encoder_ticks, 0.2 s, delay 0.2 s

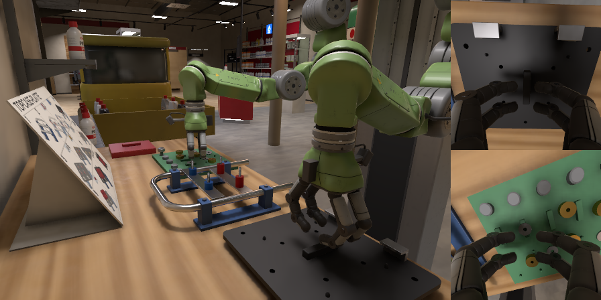R joints 12 -13 68 47 135 127 -129, 500 -285 27, 0 0 -100, -30 -95 0, 30, tips 18 -23 131, 18 23 131, -18 23 130, -18 -23 131. L joints 7 -10 54 66 56 -143 -41, 491 248 41, 0 0 -100, 0 100 0, 24, tips 18 20 131, 18 -20 131, -18 -20 131, -18 20 131. Torso joints 758. Base. Camera 818 536 302, -44 -85 -28, -89 46 0
2182,1897,2825,2580,3584,3490,580,30,18,-23,131,18,23,131,-18,23,130,-18,-23,131,2128,1933,2663,2805,2686,422,1584,24,18,20,131,18,-20,131,-18,-20,131,-18,20,131,758,0,0,2048

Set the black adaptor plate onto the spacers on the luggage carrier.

2182,1898,2825,2580,3584,3490,580,30,18,-24,131,18,23,131,-18,22,131,-18,-23,131,2130,1956,2590,2814,2626,503,1522,24,18,20,131,18,-20,131,-18,-20,131,-18,20,131,758,0,0,2048
